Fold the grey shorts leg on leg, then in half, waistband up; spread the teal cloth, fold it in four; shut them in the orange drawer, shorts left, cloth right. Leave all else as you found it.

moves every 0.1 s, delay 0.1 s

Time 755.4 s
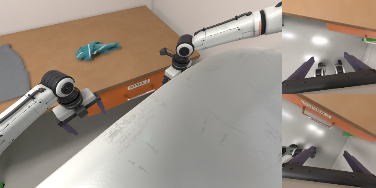C556 R541642355500600500573500569128e599533332 L446639309500600500572500569128e413568242 E456555

hold
E510498
E534493
E567487
E600481
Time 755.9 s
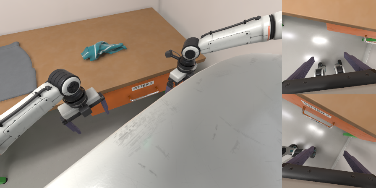C555 R550642352500600500578500563128e606534324 L451639313500600500577500563128e414568248 E461555

E622476
E630475
E620476
E596481
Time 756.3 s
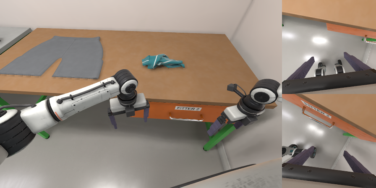C549 R601644312500600500599500517128e636535260 L496640326500600500598500517128e431570288 E490549

E560488
hold
hold
hold
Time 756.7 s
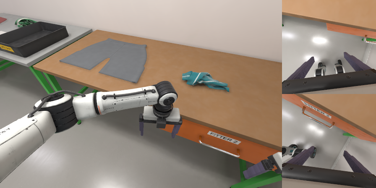C546 R618645283500600500600500490128e638536223 L520641324500600500600500491128e448571304 E505546

hold
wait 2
R499490500 L500491500
R499480500 L500482500
R500473500 L499476501
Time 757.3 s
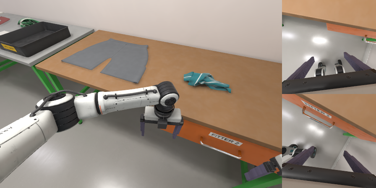C546 R618643282499600500599501490128e638533223 L521640324500600500600500490128e448570305 E506546

R498471499 L499473501
R497468500 L500470502
R495466500 L500469502
R494466500 L499469503
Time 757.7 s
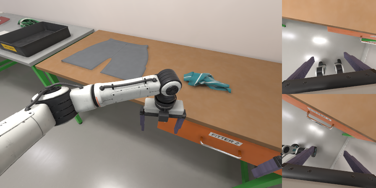C546 R617630282500600500599500490128e635517225 L521628324500600500600500490128e448566307 E506546

R492468501 L499471503
R491472501499502500500 L498474504500502500500
R489477502500505500500e493485498 L498478507500505500500
R486481504500509500500e494488502 L498482509500508500500
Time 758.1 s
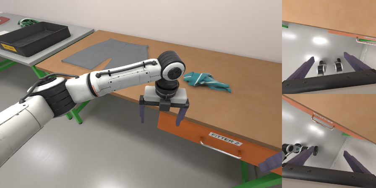C546 R614618282500600500599500490128e632507222 L520617326500600500599500490128e448560309 E506546

R482483508500512500500e496492507 L498483512500512500500
R478484512500514501500e497494513 L497484516500514500500
R474485516500514501500e495492520 L497486520500515501500
R470486519500514500500 L497487523500515501500
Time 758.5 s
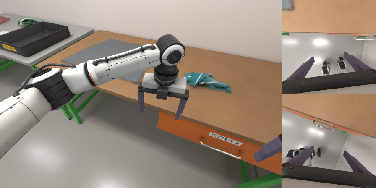C546 R606609286500600500596500472128e630503225 L519608331501600500596500473128e448554310 E506546

R467488522500514500500 L496488526500514500500
R465489524500513501500 L496490529500513500500
R464491526500513501500 L496492529500513500500
R464493527501512501500 L497493529501512500500
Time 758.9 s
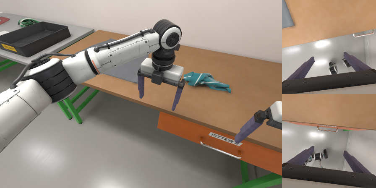C546 R592603294501600500588499453128e624496239 L517603342500600499588500453128e451549311 E506546

R464494526501511501500e483497533 L496494529501511500500
R465495526501510501500e489507531 L497495528501510500500
R468497525501509501500e491511530 L498497527501510500500
R469498524501509501500e490512528 L497498526501509500500
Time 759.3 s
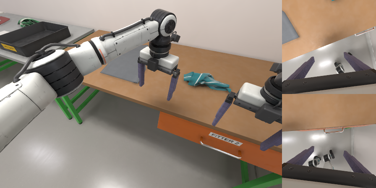C546 R577600306501600500579499438128e616494255 L516600355500600499579500438128e457543310 E506546

R469499522500508501500e489513528 L497499525501508500500
R475500517500506501500e491512522 L498499520501506500500
R487500509501503501500e497507510 L499499511501503500500
L500500503501501500500
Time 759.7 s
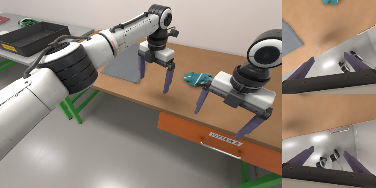C546 R564600315501600499571499429128e611499267 L515600365500600499571499429128e467539307 E506546

L500500500
hold
R501500501500500500500
hold
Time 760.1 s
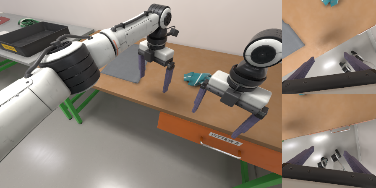C546 R563600315500600500570500429128e611499267 L515599365500600500570500429128e468538307 E506546

L500500500
B500500502
B501500508
B502500517
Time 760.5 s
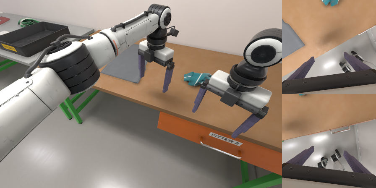C546 R563600315500600500570500429128e611499268 L515600365500600500570500429128e467538307 E506546

B504500527
R499500500 L499500501 B505500536
B506500544
R499500501 L499500500 B507500552
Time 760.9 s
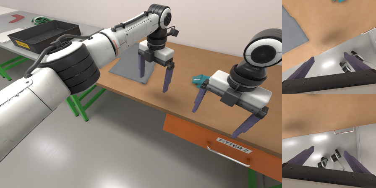C546 R563600315500600500570500429128e611499268 L514600366500600500570500429128e467538307 E506546

R499500501 B508501559
L499501500 B509501565
R499500500 B510501571
L499500500 B510500575
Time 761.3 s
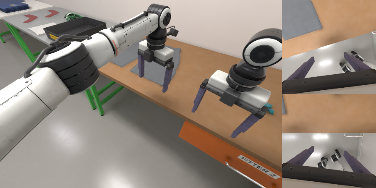C546 R563600316500600500570500429128e610499268 L514600366500600500570500429128e467539307 E506546

B511500578
B511501580
B511501581
B511501580
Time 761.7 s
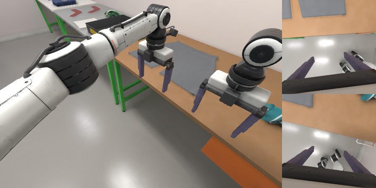C546 R563600316500600500570500429128e610499268 L514600366500600500570500429128e466539307 E506546

B511501579
R500500500 B510501576
B510501573
B509501568
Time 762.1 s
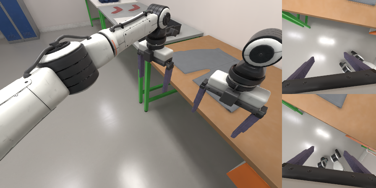C546 R563600316500600500570500429128e610499268 L514600366500600500570500429128e467539307 E506546

B508500562
B507500555
R501500499 B507500547
L501500499 B506500539
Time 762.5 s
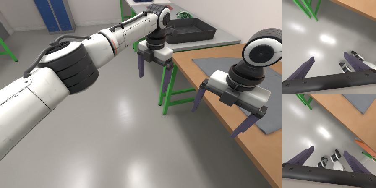C546 R563600316500600500570500429128e610499268 L514600366500600500570500429128e467539307 E506546

B504500530
B503500521
B501500512
R501500500 L501500500 B502500502
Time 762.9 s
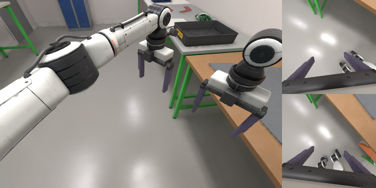C546 R563600315500600500570500429128e611499268 L514600365500600500570500429128e467539307 E506546

B508500492
B519500481
R501501501 B529499471
L501502502 B539499462
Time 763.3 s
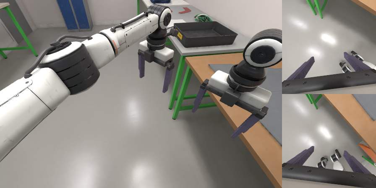C546 R563599316500600500570500429128e611499269 L515599366500600500570500429128e468539310 E506546

B547498454
R501500500 L502500500 B554498447
B559497441
R501501500 B563496437
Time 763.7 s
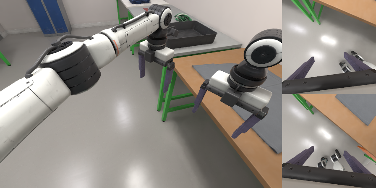C546 R564599315500600500570500429128e611499267 L515600365500600500570500429128e468538307 E506546

B566496434
B568496433
B567496433
B564496435
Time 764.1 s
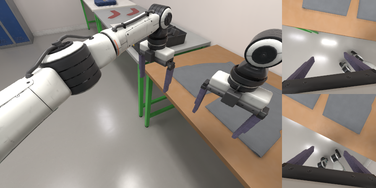C546 R564600315500600500570500429128e611499267 L515600365500600500570500429128e468538307 E506546

B561496439
B556497445
B549498451
B541498459
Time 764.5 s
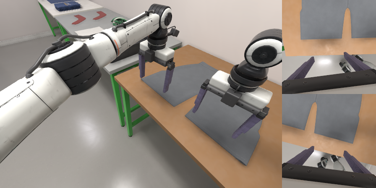C546 R564600315500600500570500429128e611499267 L515600365500600500570500429128e468538307 E506546

B532499468
B522499477
R499499500 L499499500 B512500487
L498499499
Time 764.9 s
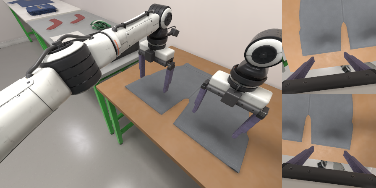C546 R564600315500600500570500429128e611499267 L515600365500600500570500429128e468538306 E506546

hold
L499500500
hold
hold
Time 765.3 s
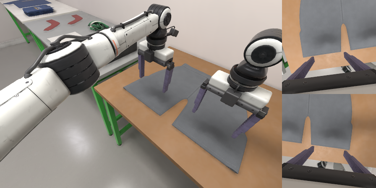C546 R564600315500600500570500429128e611499268 L514600365500600500570500429128e467539307 E506546

R499500500
hold
hold
hold
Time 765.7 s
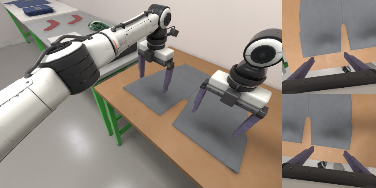C546 R563600315500600500570500429128e611499268 L515600365500600500570500429128e467539307 E506546

E493500
E470500
E439500
E413500
E404500
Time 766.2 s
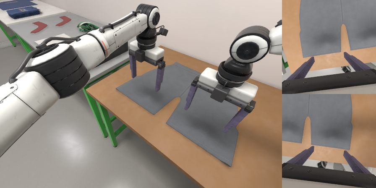C546 R554600321500600500577500436128e607499279 L501600366500600500577500436128e460539303 E500546

E417500
E447500
hold
hold
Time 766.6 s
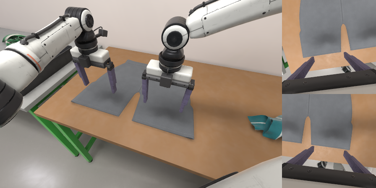C546 R520600335500600500595500468128e584499313 L454600357500600500595500468128e438539284 E479546

hold
hold
hold
hold
R499511501 L498511501502500499500
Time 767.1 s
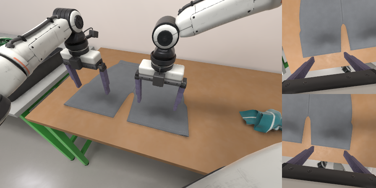C546 R516600335500600500596500471128e581499316 L450600356500600500596500471128e436539282 E477546

R497523503 L495523503505500499500
R495532505 L493533504507499498500
R495537505500499500500 L493537504507499497500
R495539505 L493539504508500497500
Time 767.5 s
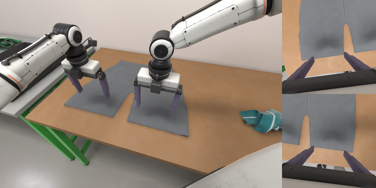C546 R515610337500600500596500471128e577502319 L448610357502600508596500472128e428546280 E477546

R496538505 L493538505508500498500
R496533504e491522511 L494533504507499498500
R496526503e496522509 L495526503505500498500
R498515502e499514505 L497515502503500499500
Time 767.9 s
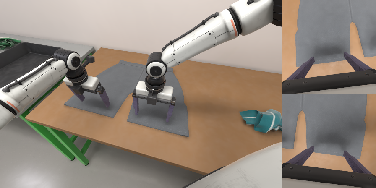C546 R513626338500600500596499472128e571511324 L445626358505598518596500472128e420557275 E477546

hold
hold
hold
L500500500
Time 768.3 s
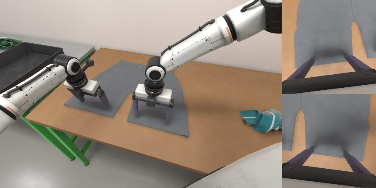C546 R513628339500600500596500472128e570515326 L444628359505598520596500472128e418559274 E477546

R500501500 L500501500
R500502500 L501502500
R501503500 L501503500
R501502500 L500503500
hold
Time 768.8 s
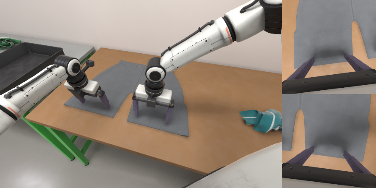C546 R513629339500600500596500472128e570515326 L444629359505598520596500472128e419560274 E477546

hold
hold
R499490500
R499479500
R499474500500499500500
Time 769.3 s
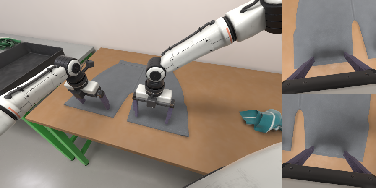C546 R513628339500600500596500472128e571514325 L444629359506598520596500472128e419560274 E477546

R499474500
R500474500
R500476500
R500486500
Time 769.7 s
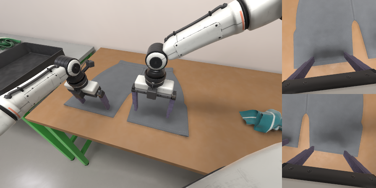C546 R513616339500600500596500473128e574509323 L444629359506598520596500472128e419560274 E477546

R500496500
L500501500
hold
R500500500
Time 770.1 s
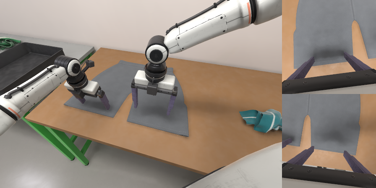C546 R513612339500600500596500473128e575507322 L444629359506598520596500472128e419560274 E477546

R501499501
R504498502500501500500
R509497504501503500500
R514496506501505499500
R518494508501506499500e509493494
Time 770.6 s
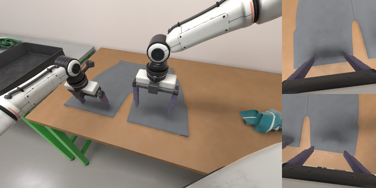C546 R515612340500600500596500471128e577507321 L444629359506598520596500472128e419560274 E477546

R522493510501508499500e511491492
R526491510501509499500e515490490
R530490509500510499500e518490488
R533489509500512499500e521491486
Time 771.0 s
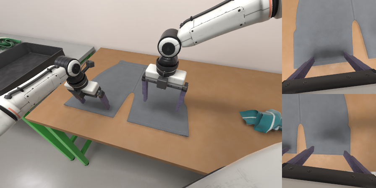C546 R524609344501600502592499460128e583503318 L444630359506598520596500472128e419560274 E477546

R535490507500514500500e523492484
R536490505500515501500e525492481
R536490502499515502500e526493480
R535491498498516503500e527496479
